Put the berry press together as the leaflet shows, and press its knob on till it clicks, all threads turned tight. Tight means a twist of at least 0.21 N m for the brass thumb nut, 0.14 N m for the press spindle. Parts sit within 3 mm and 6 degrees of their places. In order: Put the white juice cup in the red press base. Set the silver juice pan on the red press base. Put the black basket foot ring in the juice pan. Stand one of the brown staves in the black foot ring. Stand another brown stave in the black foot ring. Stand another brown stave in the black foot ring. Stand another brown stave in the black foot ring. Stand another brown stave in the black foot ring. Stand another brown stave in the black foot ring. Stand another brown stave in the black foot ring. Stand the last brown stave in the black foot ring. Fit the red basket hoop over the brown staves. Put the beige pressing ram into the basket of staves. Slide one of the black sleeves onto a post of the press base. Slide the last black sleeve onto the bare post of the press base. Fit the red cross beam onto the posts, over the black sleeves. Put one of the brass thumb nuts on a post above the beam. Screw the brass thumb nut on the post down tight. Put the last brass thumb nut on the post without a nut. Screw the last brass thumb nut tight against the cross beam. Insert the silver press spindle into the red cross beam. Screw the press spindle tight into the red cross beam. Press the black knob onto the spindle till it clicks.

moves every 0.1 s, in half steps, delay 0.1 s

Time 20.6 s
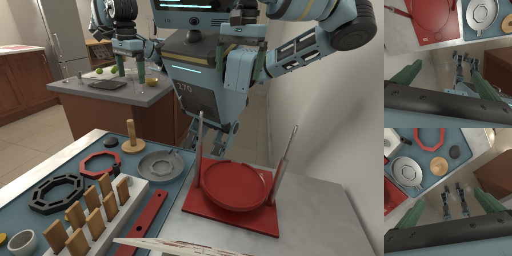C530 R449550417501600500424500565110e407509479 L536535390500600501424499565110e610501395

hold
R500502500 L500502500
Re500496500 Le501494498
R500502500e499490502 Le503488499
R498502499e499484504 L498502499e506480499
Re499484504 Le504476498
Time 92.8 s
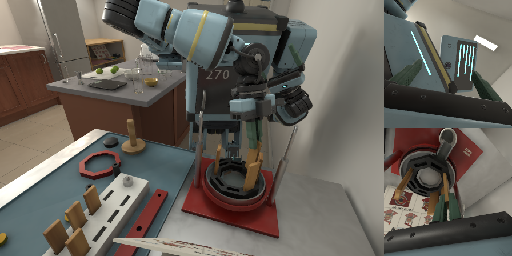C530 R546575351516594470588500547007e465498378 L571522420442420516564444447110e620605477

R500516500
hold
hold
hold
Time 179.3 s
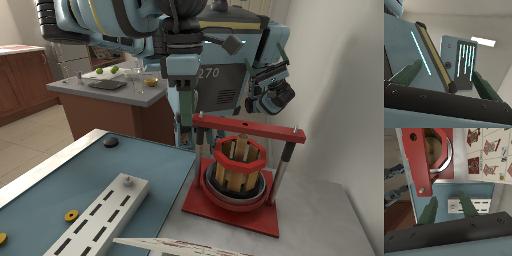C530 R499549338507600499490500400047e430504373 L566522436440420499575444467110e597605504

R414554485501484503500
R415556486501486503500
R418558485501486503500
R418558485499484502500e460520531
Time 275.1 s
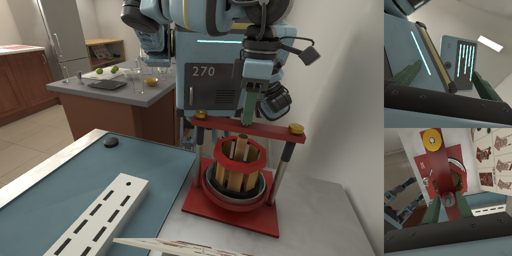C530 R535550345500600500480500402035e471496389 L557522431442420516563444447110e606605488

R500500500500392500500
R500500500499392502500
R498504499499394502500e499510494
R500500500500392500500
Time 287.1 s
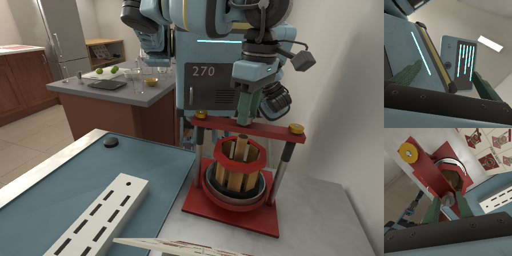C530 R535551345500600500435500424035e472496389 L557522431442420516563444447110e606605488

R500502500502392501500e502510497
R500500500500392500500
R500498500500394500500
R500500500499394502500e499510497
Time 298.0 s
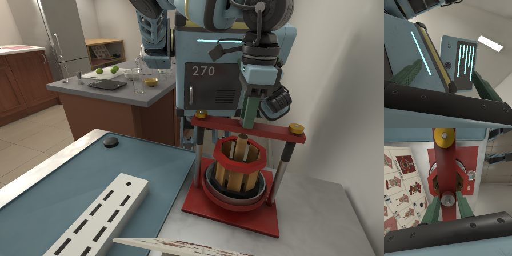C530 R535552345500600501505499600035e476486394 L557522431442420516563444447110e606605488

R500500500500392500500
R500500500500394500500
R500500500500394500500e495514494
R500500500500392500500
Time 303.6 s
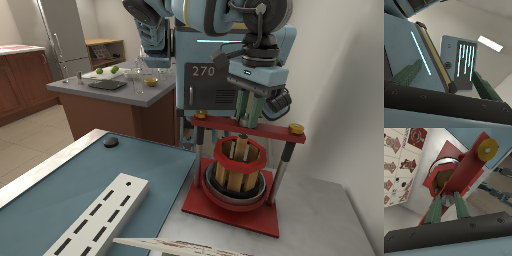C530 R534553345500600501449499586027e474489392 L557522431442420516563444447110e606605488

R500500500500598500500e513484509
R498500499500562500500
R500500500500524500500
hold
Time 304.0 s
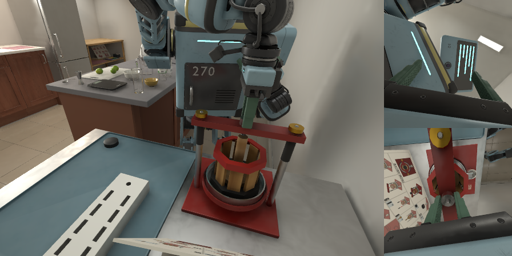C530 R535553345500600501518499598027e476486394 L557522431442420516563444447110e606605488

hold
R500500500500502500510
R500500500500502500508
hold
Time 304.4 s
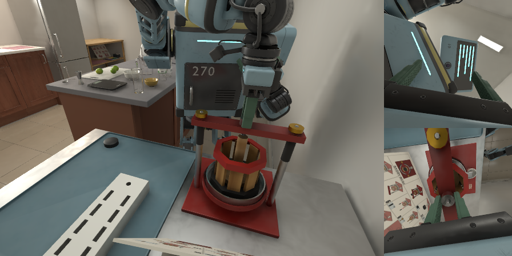C530 R535553345500600501520499598035e476486394 L557522431442420516563444447110e606605488

hold
R500494500
R500466500
R493440503500500500540
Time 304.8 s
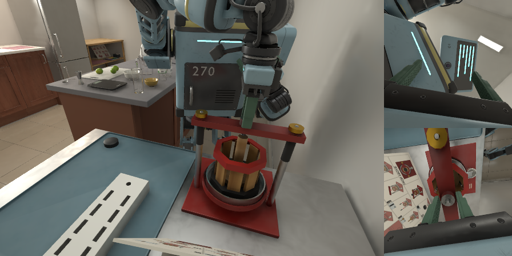C530 R534553345500600501521499598035e476486394 L557522431442420516563444447110e606605488

R462448517500494500540
R425474531500486500540e417458518
R406498538500480500500e399466520
R404512541500478500500e395478523
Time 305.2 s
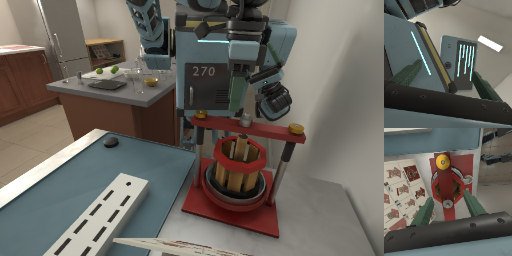C530 R526543348500600500516500599065e467479397 L557523431442420516563444447110e606605488

R405518539500478500500e395488525
R407526541502478501500e403498525
R407520541500476500500e404498534
R404526541502476501500
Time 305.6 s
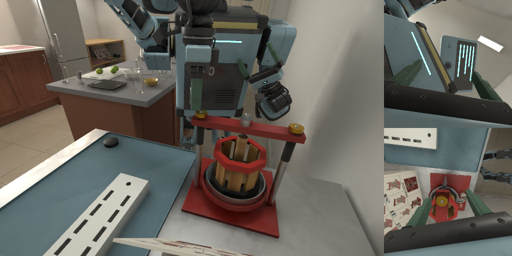C530 R505546357500600500499500600076e444476402 L557522431442420516563443447110e606605488

R405526539502478501500
R408526539502478501500e406532535
R407528541502476501500e404546538
R409528542502476501500e410550543
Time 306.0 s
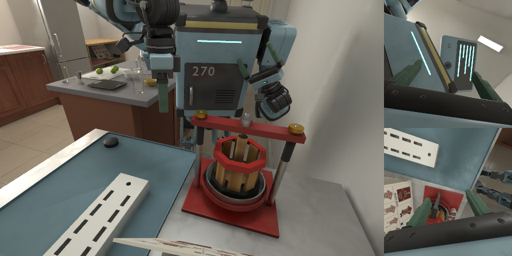C530 R482553367500600500479500598076e423480410 L557523431442420516563444447110e606605488

R410530543500478500500e410560550
R413536545500478500500
R419544551502478501500
R426544556502478501500e433572563
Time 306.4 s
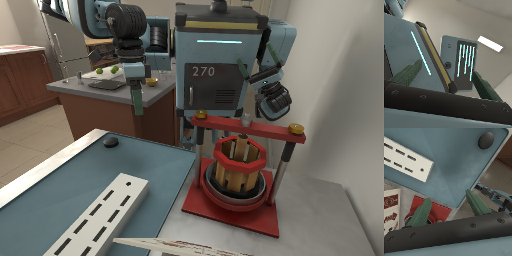C530 R462560377500600500462500592076e403493421 L557523431442420516563444447110e606605488

R429546558502478501500
R428546560500476500500
R427544561500476500500
R428546560502478501500
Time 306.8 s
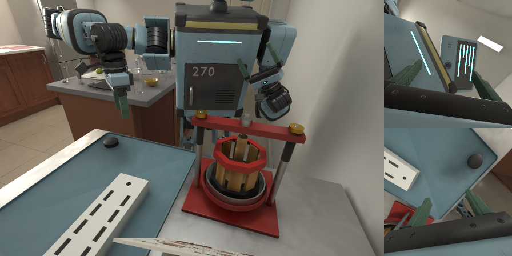C530 R446570390501600500446500584076e388509437 L557522431442420516563444447110e606605488

R432552557502478501500
R436560555502478501500
R442570550499478502500e491558591
R452578542499478502500e499538579
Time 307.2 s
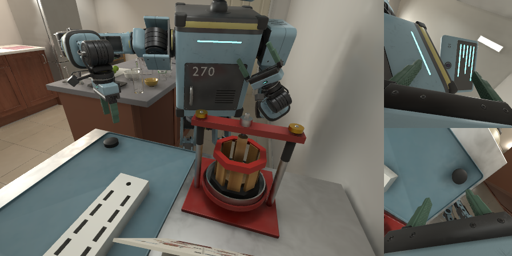C530 R431582402500600501432500574076e382527459 L557522431442420516563444447110e606605488

R464582531502482501500e498514552
R478582519502488501500e500500522
R488566507500494500500e497492501
R496542502e497490491
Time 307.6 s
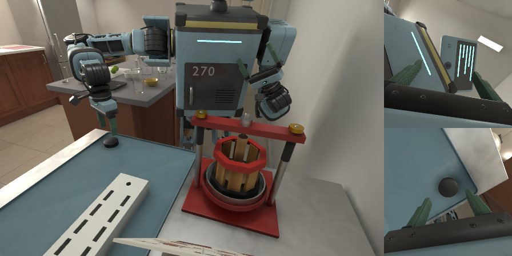C530 R424600409500600501424499565076e382531470 L557523431442420516563444447110e606605488

R500520500e498492492
Re499496497
hold
R500500500
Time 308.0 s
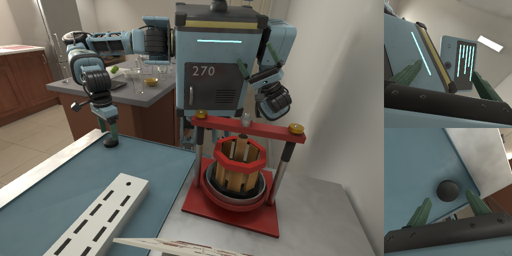C530 R423604409500600501424499565076e381529469 L557522431442420516563444447110e606605488

R500506500
R500524500
R500540500
R501542498
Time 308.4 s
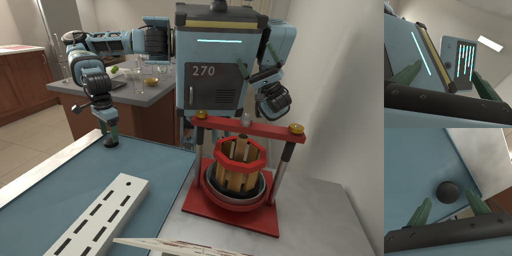C530 R423606409500600501424499565076e381529469 L557522431442420516563444447110e606605488

R501532498
R502518501
hold
hold
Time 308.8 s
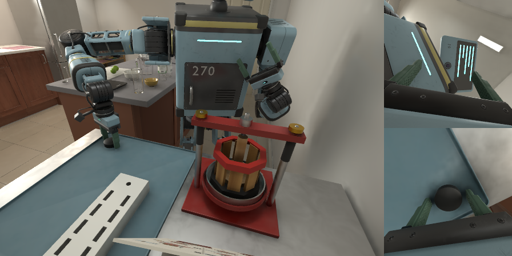C530 R424614409500600501424499565076e381528465 L557522431442420516563444447110e606605488

R500500500500500500466
hold
hold
hold
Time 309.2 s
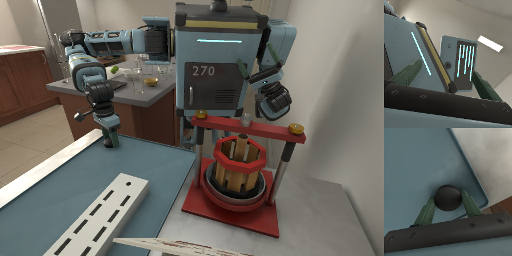C530 R424614409500600501424499565055e381528465 L557522431442420516563444447110e606605488

R501494498
R510468492
R525440485
R547428474
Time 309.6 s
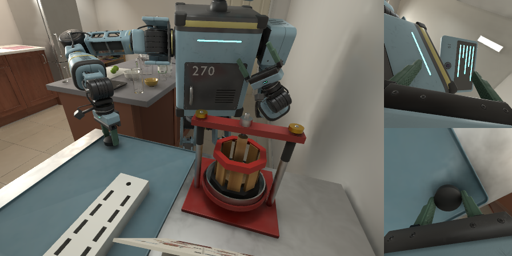C530 R425609407500600501424499565055e381528465 L557522431442420516563444447110e606605488

R563428465
R571430459
R574434456
R577434455
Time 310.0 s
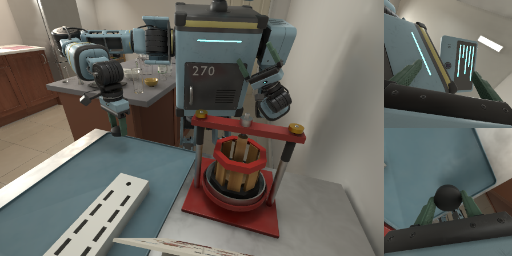C530 R439593399500600501424499565055e383524452 L557522431442420516563444447110e606605488

R575436457500502500500
R575436457
R577436455
R577436455
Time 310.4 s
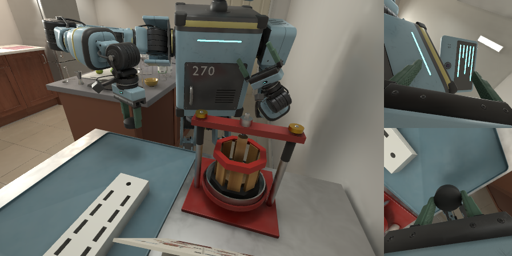C530 R456579390499600501424499565055e390516432 L557522431442420516563444447110e606605488

R575436457
R574436456
R574436456
R575436457e567454444
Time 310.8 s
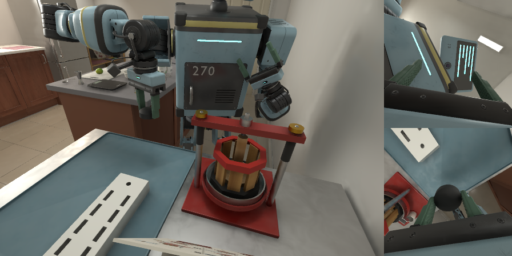C530 R471566381500600501424499565055e402507415 L557522431442420516563444447110e606605488

R575436457
R578442454
R582448452498502499500
R584456451
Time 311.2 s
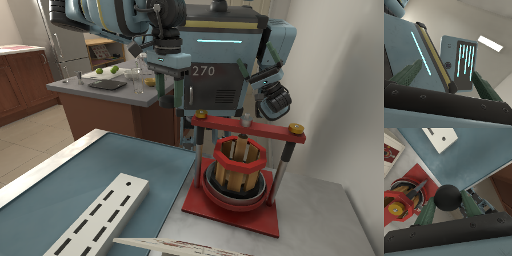C530 R490551370500600501424499566055e418498403 L557522431442420516563444447110e606605488

R588464449e592474461
R588470449e597480465
R589470447e601486470
R591474448e605492475
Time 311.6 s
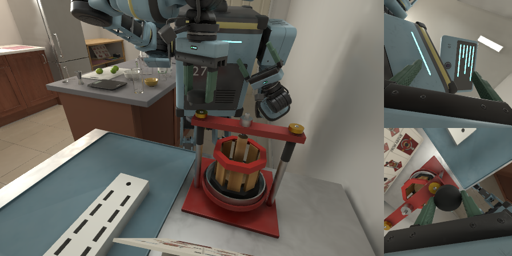C530 R510543359500600501425499566055e439493394 L557522431442420516563444447110e606605488

R592480447e610496481
R587490448e611504486
R579498452
R550514469
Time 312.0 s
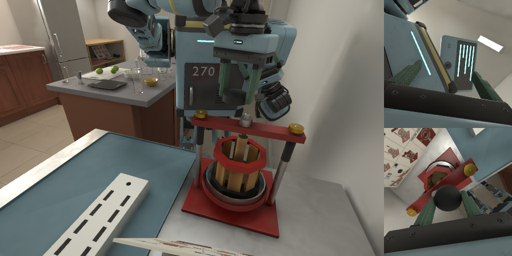C530 R530540348500600501425499566055e463493390 L557522431442420516563444447110e606605488

R522530486
R502520494
R497506498
R498500499500502500500
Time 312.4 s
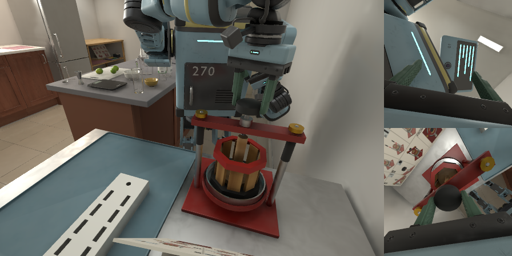C530 R535544345500600501425500566055e472496389 L557522431442420516563444447110e606605488

hold
hold
R500510500
R500522500
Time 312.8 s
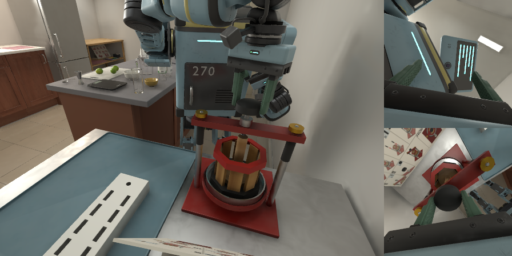C530 R535544345500600501426500567055e472496389 L557522431442420516563444447110e606605488

R500524500
R500520500
hold
R500502500
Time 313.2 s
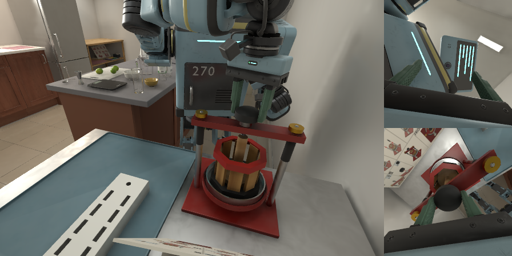C530 R535548345500600500425500567055e471498388 L557522431442420516563444447110e606605488

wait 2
R500512500
R500520500
R500526500
R500530500
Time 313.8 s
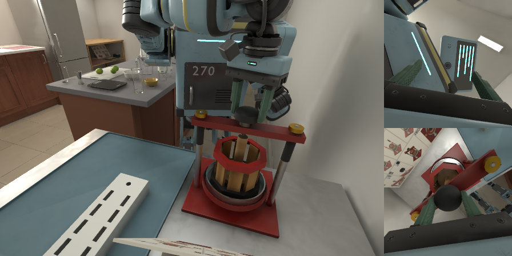C530 R535549345500600500426500567055e471498388 L557522431442420516563444447110e606605488

hold
hold
R500520500
R500510500
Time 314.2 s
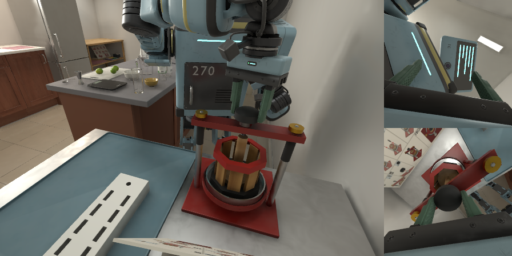C530 R535549345500600500426501567055e471498388 L557523431442420516563444447110e606605488

R500504500
R500498500
hold
hold
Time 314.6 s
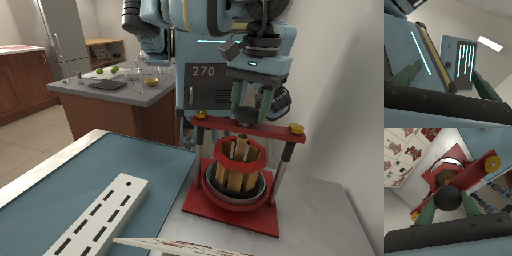C530 R535549345500600500426500567055e471499388 L557522431442420516563444447110e606605488

R500498500502500501513
hold
hold
hold
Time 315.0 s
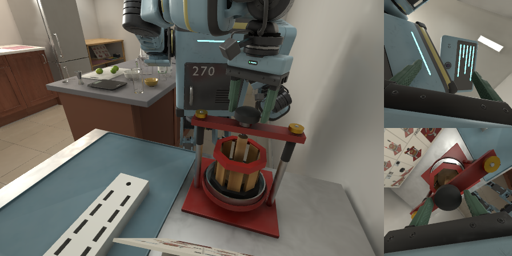C530 R535548345500600500426499567068e471498388 L557522431442420516563444447110e606605488

R500486500e504486505
R500458500
R488440514
R469444535
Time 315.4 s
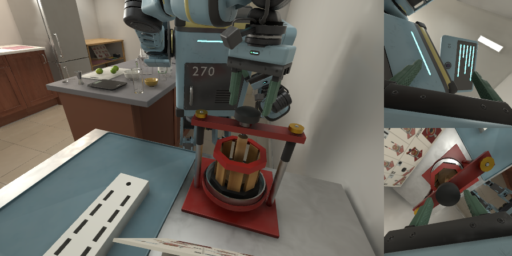C530 R534542345500600501426499567068e472495389 L557522431442420516563444447110e606605488

R451458551
R442476564
R440488566e413480518
R447492560e423484520
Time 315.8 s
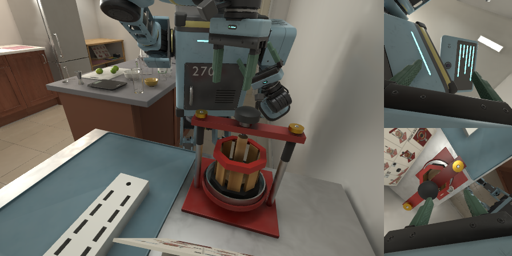C530 R523534357500600500425500567068e458489392 L557522431442420516563444447110e606605488

R456494550e440492517
R469498535e457496514
R482500519
hold
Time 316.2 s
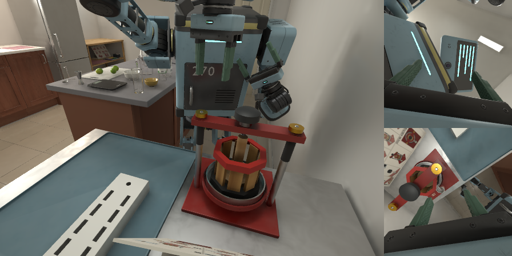C530 R515533366500600500425500567068e445487395 L557522431442420516563443447110e606605488

hold
hold
hold
hold
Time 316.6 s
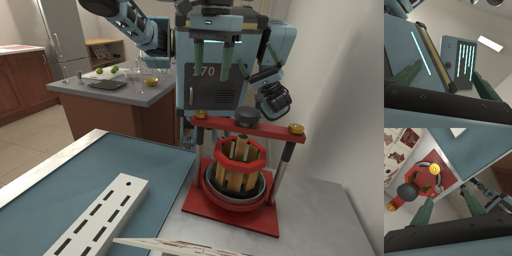C530 R514533367500600501426499567068e444487396 L557522431442420516563444447110e606605488

hold
hold
hold
hold
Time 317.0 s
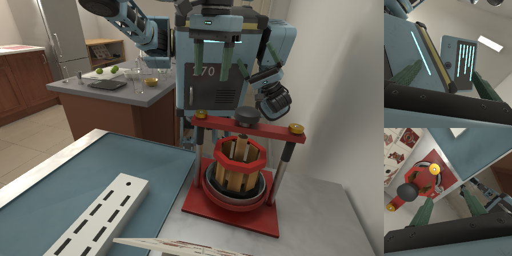C530 R514533367500600501426499567068e444487396 L557522431442420516563444447110e606605488

hold
hold
hold
hold
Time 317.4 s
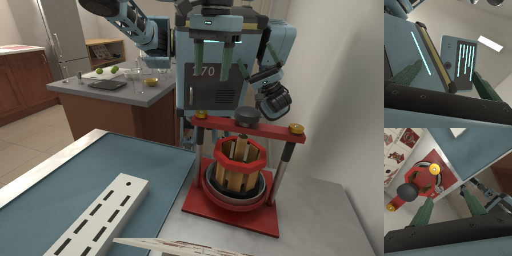C530 R514533367500600501426499567068e444487396 L557522431442420516563444447110e606605488

done
